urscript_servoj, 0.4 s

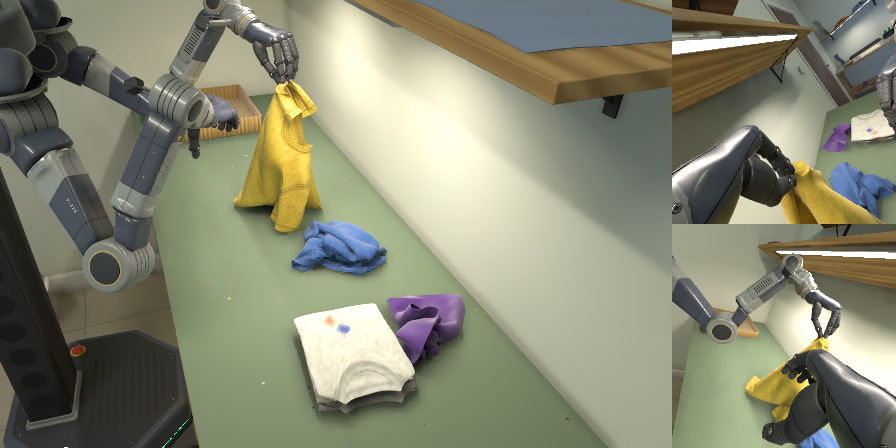R joints 50 50 -31 112 92 -101 -7, 398 -157 1092, -3 41 -91, 58 75 32, 74, tips 15 2 125, 21 91 126, 4 91 126, -13 92 121, -28 93 108. L joints -12 62 4 84 37 -90 -25, 588 -29 1159, 28 -38 -88, -52 71 -47, 0, tips 16 -33 124, 21 -46 124, 6 -46 125, -12 -48 122, -27 -49 109. Torso joints 567. Base. Camera 353 -1200 1563, 25 79 -56, 96 -29 1
servoj([0.8798, 0.8685, -0.5391, 1.9613, 1.6014, -1.7661, -0.1309]) # right
rq_move(58) # right
set_thumb([0.015, 0.002, 0.125]) # right
set_index([0.021, 0.091, 0.126]) # right
set_middle([0.004, 0.091, 0.126]) # right
set_ring([-0.013, 0.092, 0.121]) # right
set_little([-0.028, 0.093, 0.108]) # right
servoj([-0.2147, 1.0847, 0.0640, 1.4641, 0.6416, -1.5779, -0.4294]) # left
rq_move(255) # left
set_thumb([0.016, -0.033, 0.124]) # left
set_index([0.021, -0.046, 0.124]) # left
set_middle([0.006, -0.046, 0.125]) # left
set_ring([-0.012, -0.048, 0.122]) # left
set_little([-0.027, -0.049, 0.109]) # left
set_torso([0.567])
set_base([0.000, 0.000, 0.0000])

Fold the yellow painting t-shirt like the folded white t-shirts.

servoj([0.8066, 0.9056, -0.5895, 1.6170, 1.5379, -1.7444, -0.2110]) # right
rq_move(56) # right
set_middle([0.004, 0.092, 0.126]) # right
set_little([-0.028, 0.094, 0.107]) # right
servoj([-0.2147, 1.0869, 0.0636, 1.4636, 0.6414, -1.5793, -0.4284]) # left
set_thumb([0.020, -0.067, 0.108]) # left
set_index([0.019, -0.028, 0.115]) # left
set_middle([0.005, -0.038, 0.120]) # left
set_ring([-0.012, -0.047, 0.122]) # left
set_base([0.000, 0.000, 0.0001])
